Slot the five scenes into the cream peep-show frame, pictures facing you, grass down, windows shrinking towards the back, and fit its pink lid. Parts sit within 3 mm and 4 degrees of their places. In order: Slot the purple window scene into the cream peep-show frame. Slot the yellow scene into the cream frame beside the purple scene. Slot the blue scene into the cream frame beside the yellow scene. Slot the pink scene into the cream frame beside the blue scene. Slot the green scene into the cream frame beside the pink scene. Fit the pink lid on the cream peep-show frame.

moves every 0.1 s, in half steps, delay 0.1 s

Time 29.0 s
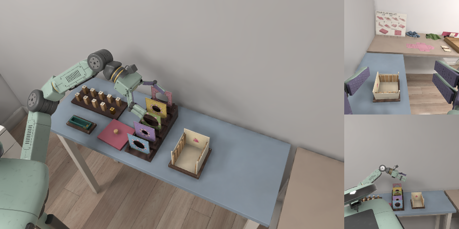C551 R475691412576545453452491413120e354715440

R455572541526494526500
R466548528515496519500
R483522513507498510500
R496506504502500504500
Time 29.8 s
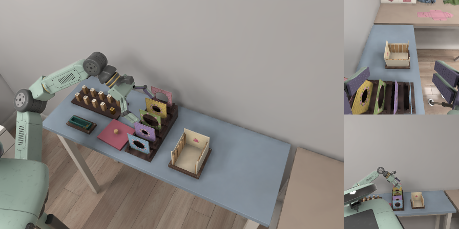C551 R464708422567567468457500410120e345712438

R477492520500500500460e492518507
R468500528500500498460e487532513
R470522530500500498460
R478542528500500500460
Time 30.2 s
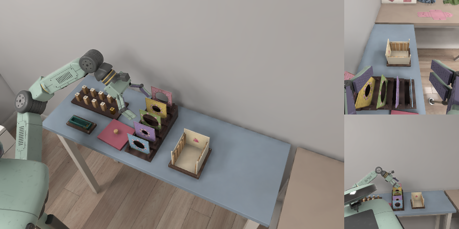C551 R460708426567567468457500410107e343715439

R485554519500500500460
R493558513500500500460
R499560508498502500460
R502558506498502500460
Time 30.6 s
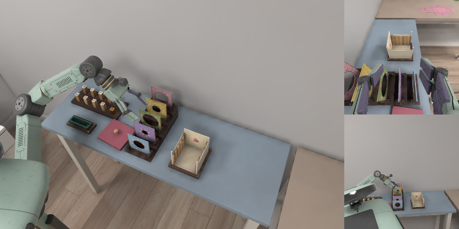C551 R457719429568566468457500410071e338723441

R504560504500500500460
R506558502500500498465
R506556498
R504542498500500500500
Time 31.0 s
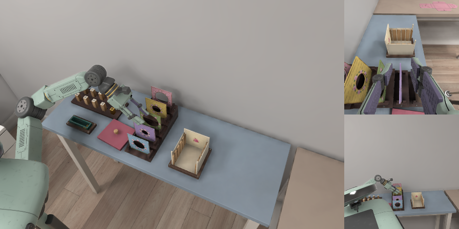C551 R458731430568565467456500410034e336730443

R502520498
hold
hold
R498514502
R496528504500500500492
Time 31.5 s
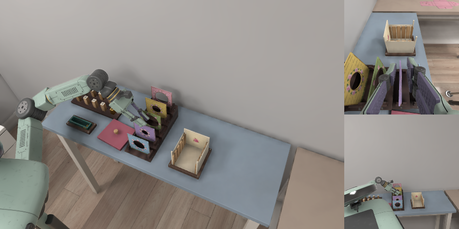C551 R459735429568566467456500410022e335733444

R496538504
R496540502
R498534500
R500524500
